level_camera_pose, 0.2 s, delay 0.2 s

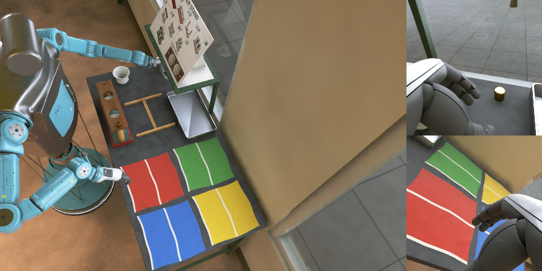R -246 1326 514, 0 100 0, 99 0 13, 87, tips 15 -4 124, 21 97 126, 4 97 125. L -47 1418 1211, 52 80 -29, -49 0 -87, 44, tips 15 -17 125, 21 -77 125, 4 -77 125. Base. Camera 1500, 9 86 50, 99 -10 0
R439832379500600500599500513087t500500500i500500500m500500500 L488854553552580471451500413044t500500500i500500500m500500500 B500500500

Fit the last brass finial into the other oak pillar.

Ri500501500 L501860555552580471451500413044
